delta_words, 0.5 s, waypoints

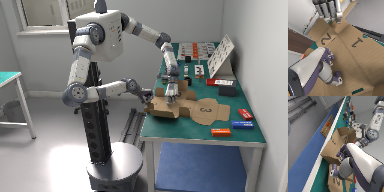R -7 714 1312, 44 88 -16, 34 0 94, 16, tips 17 25 106, 17 69 108, 6 44 74, -10 40 66, -22 39 60. L 133 765 1404, 10 99 -4, 34 0 94, 28, tips 16 -17 107, 16 -76 107, 6 -44 74, -10 -40 66, -21 -39 60. Base. Camera 764, -2 44 90, 100 6 0

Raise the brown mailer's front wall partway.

R right 1 tipaway 0 close 9t500505500i501492500m501500500r500500500l501500500 L down 8 away 1 tipaway 0 open 2t502501500i499497503m500501500r500500500l500500500 B500500500
